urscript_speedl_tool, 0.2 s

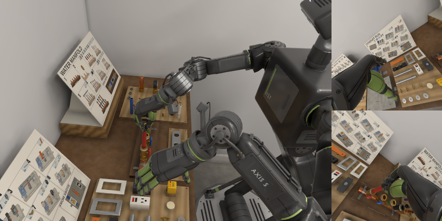R -30 613 635, -2 100 0, -100 -2 5, 0, tips 14 41 124, 22 47 125, 6 48 124, -10 40 60, -21 40 55. L 37 522 355, 0 100 0, 100 0 8, 96, tips 15 12 123, 21 -106 124, 4 -106 125, -13 -107 122, -28 -104 102. Base. Camera 1635, 5 64 77, 100 -8 0

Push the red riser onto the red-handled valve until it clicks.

speedl(in_tool([0.000, 0.006, -0.074, 0.00, 0.00, 0.00]), a=5) # right
rq_move(255) # right
set_thumb([0.000, 0.000, 0.000]) # right
set_index([0.001, -0.014, -0.005]) # right
set_middle([-0.003, -0.008, -0.001]) # right
set_ring([0.000, 0.005, -0.004]) # right
set_little([-0.003, -0.003, -0.007]) # right
speedl(in_tool([0.000, -0.005, 0.002, 0.00, 0.00, 0.00]), a=5) # left
rq_move(0) # left
set_thumb([0.000, 0.000, 0.000]) # left
set_index([0.000, 0.000, 0.000]) # left
set_middle([0.000, 0.000, 0.000]) # left
set_ring([0.000, 0.000, 0.000]) # left
set_little([0.000, 0.000, 0.000]) # left
set_base([0.000, 0.000, 0.00])
